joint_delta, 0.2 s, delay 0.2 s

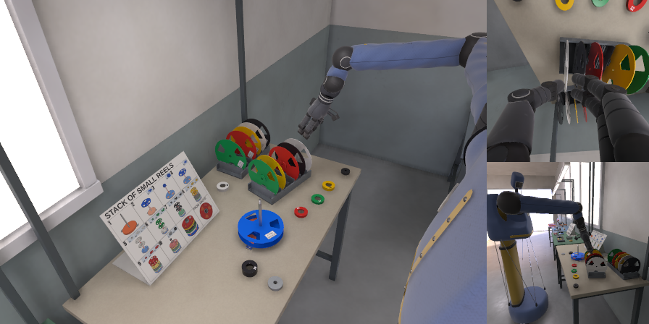R joints 92 83 -97 109 -68 -12 37, 689 -636 247, 35 -3 -94, 22 97 5, 11, tips 0 -18 177, 15 16 178, -15 17 178. Torso joints 839. Base. Camera 208 611 1040, 45 -68 -58, -85 -52 -4

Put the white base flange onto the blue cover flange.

R499482455475545489488501t500500500i500500500m500500501 B500500500
